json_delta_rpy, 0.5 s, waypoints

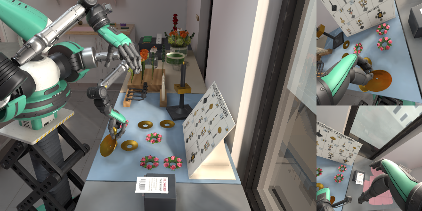R 452 -41 469, -1 0 -100, 100 0 -1, 96, tips 15 -12 123, 21 106 124, 4 106 125, -13 107 122, -28 104 102. L 356 27 115, -17 -19 -97, -67 -70 26, 0, tips 15 -42 123, 23 -54 124, 5 -53 123, -10 -42 57, -22 -41 51. Base. Camera 835 -762 743, -30 84 -46, 94 34 1

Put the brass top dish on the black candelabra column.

{"right": {"position": {"x": -0.4, "y": 0.2, "z": 1.5}, "rotation": {"roll": 0.1, "pitch": -0.4, "yaw": 0.0}}, "left": {"position": {"x": 26.3, "y": 104.9, "z": 80.0}, "rotation": {"roll": -7.5, "pitch": 6.9, "yaw": 15.1}, "grip": 0.01, "thumb": {"thumb_x": 2.1, "thumb_y": -16.4, "thumb_z": -7.0}, "index": {"index_x": -1.6, "index_y": 6.5, "index_z": -2.6}, "middle": {"middle_x": 0.3, "middle_y": 5.8, "middle_z": -3.0}, "ring": {"ring_x": -0.9, "ring_y": -0.7, "ring_z": -0.7}, "little": {"little_x": 0.1, "little_y": -0.7, "little_z": -0.7}}, "base": {"forward": 0.0, "left": 0.1, "turn_left": 0.0}}
